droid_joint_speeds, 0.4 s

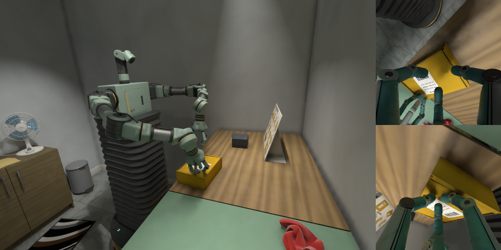R joints 79 28 -99 68 128 -66 -130, 594 -94 92, 1 47 -88, -100 1 0, 13, tips 0 -15 146, 12 7 146, -13 8 147. L joints 89 28 -103 97 115 -81 -5, 500 76 143, -2 -17 -98, 10 98 -18, 47, tips 0 36 138, 26 -15 133, -25 -14 133. Torso joints 409. Base. Camera 965 -792 561, -50 82 -28, 86 50 -7

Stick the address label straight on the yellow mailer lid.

[0.00, 0.00, 0.00, 0.00, 0.00, 0.00, 0.00, 0.80, 0.000, 0.000, 0.000, 0.003, 0.000, 0.000, 0.000, 0.000, 0.000, -0.04, -0.11, 0.00, -0.08, -0.03, 0.02, 0.03, 0.72, 0.000, 0.000, 0.004, -0.005, 0.001, 0.000, 0.000, -0.003, 0.000, 0.000, 0.000, 0.000, 0.000]
